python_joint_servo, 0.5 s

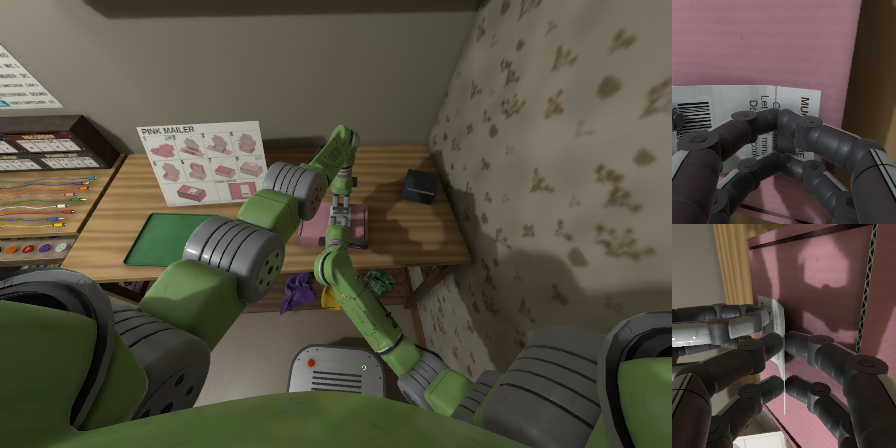R joints -44 -11 17 99 119 75 28, 525 25 105, 84 0 -55, -55 0 -84, 0, tips 19 -7 146, 18 7 147, -18 7 146, -18 -8 147. L joints -16 69 -4 13 148 112 -21, 607 23 85, -25 0 -97, 97 -1 -25, 0, tips 19 1 143, 18 -8 146, -18 -7 146, -18 2 144. Torso joints 742. Base. Camera 100 5 776, 54 4 -84, 7 -100 0
right.servo_j([-0.761, -0.196, 0.296, 1.726, 2.069, 1.306, 0.484])
right.gripper.move(0.000)
right.move_thumb(0.019, -0.007, 0.146)
right.move_index(0.018, 0.007, 0.147)
right.move_middle(-0.018, 0.007, 0.146)
right.move_ring(-0.018, -0.008, 0.147)
left.servo_j([-0.288, 1.199, -0.064, 0.220, 2.578, 1.947, -0.358])
left.gripper.move(0.000)
left.move_thumb(0.019, 0.001, 0.143)
left.move_index(0.018, -0.008, 0.146)
left.move_middle(-0.018, -0.007, 0.146)
left.move_ring(-0.018, 0.002, 0.144)
torso.move(0.742)
base.move(0.000, 0.000, 0.000)

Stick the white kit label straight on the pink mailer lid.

right.servo_j([-0.759, -0.194, 0.297, 1.725, 2.070, 1.308, 0.480])
right.gripper.move(0.020)
right.move_thumb(0.019, -0.016, 0.147)
right.move_index(0.018, 0.021, 0.146)
right.move_middle(-0.018, 0.017, 0.146)
right.move_ring(-0.018, -0.017, 0.146)
left.servo_j([-0.288, 1.226, -0.175, 0.302, 2.576, 1.954, -0.360])
left.move_thumb(0.019, -0.024, 0.127)
left.move_index(0.018, 0.034, 0.116)
left.move_middle(-0.018, 0.035, 0.115)
left.move_ring(-0.018, -0.034, 0.117)
